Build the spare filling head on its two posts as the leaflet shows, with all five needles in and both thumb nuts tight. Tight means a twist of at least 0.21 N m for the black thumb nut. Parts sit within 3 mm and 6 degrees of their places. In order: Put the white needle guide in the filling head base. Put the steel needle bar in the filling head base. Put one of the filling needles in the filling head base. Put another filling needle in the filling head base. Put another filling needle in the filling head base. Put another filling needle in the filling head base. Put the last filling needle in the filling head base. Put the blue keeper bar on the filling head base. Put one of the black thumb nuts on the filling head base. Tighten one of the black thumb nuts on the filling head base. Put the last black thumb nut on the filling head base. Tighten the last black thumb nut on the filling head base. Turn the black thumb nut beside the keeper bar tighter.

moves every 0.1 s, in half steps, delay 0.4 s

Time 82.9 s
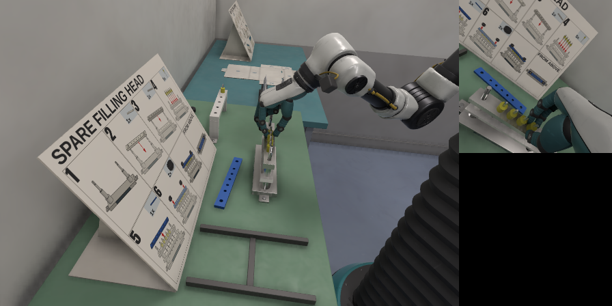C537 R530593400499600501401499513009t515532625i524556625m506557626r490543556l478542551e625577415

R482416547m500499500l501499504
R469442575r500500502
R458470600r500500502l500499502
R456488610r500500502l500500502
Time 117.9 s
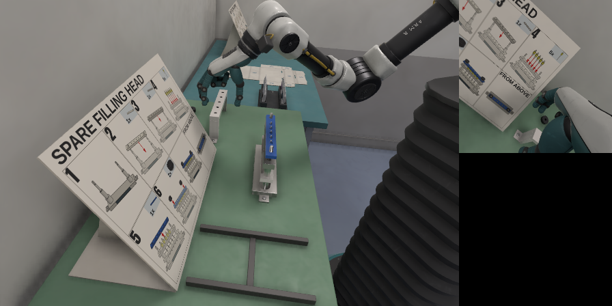C537 R494584422500600499400500500062t515510625i524589626m506585625r490540566l478539560e590566441

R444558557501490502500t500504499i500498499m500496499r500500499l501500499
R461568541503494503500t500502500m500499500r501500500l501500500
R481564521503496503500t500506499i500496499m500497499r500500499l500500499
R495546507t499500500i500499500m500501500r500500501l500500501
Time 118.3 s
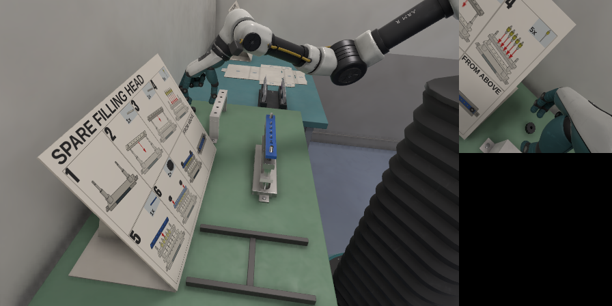C537 R479592438501600499400501491048t515515625i524579626m506577625r490540566l478539560e580557444

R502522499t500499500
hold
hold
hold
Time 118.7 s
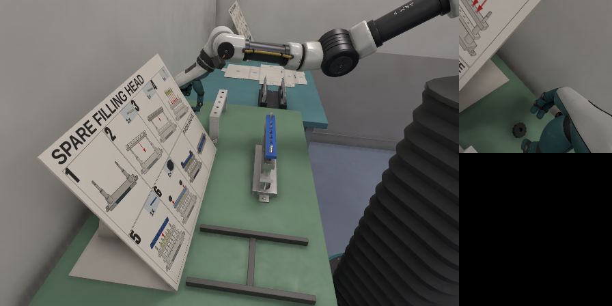C537 R471605446500600500401500487041t515519624i523576625m506574625r490540566l479539559e575553440

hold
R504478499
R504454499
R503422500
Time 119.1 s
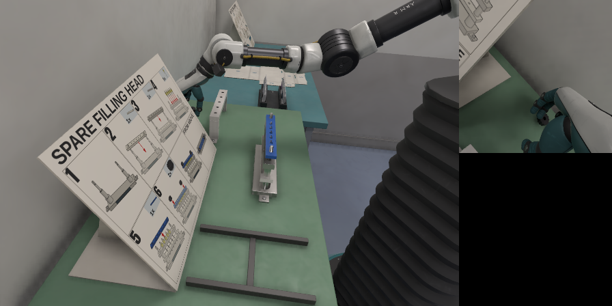C537 R471607446500600500401500487044t515518624i524576625m506576625r490540567l479539560e575553440

R503402500
R503392500
R503396497
R503416497
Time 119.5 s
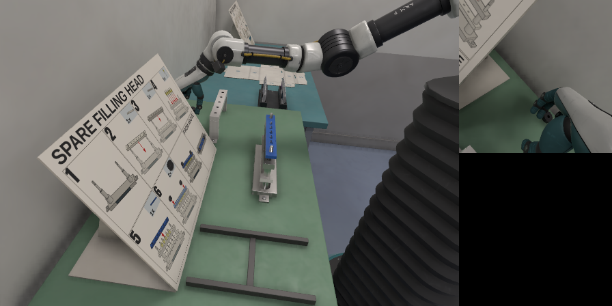C537 R471602446500600500401500487044t515518624i524576625m506576625r490540567l479539560e575553442

R503440497
R504470499
R503486500
hold
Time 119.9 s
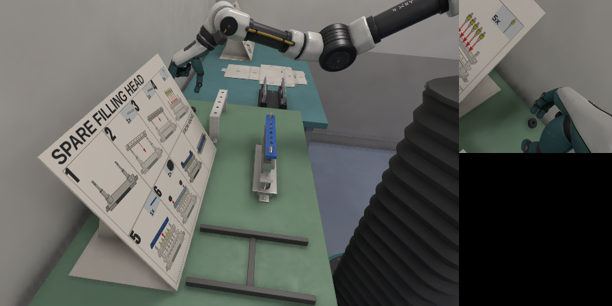C537 R471582446499600501401499487044t515518624i524576625m506576625r490540567l479539560e574550445

hold
hold
hold
R507496502500502500500 B500498503
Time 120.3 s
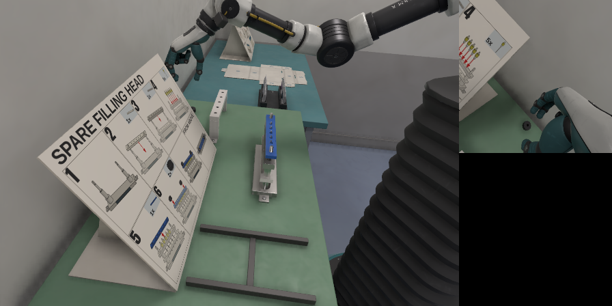C537 R471577446500600500401500487044t515518624i524576625m506576625r490540567l479539560e573549446

R509496508 B499496506
R512498514500504500500 B499495509
R518498519500504500500 B498494511
R521496519500506500500 B498492514
R524494522500508500500 B498490516
R525496526500508500500 B498489519
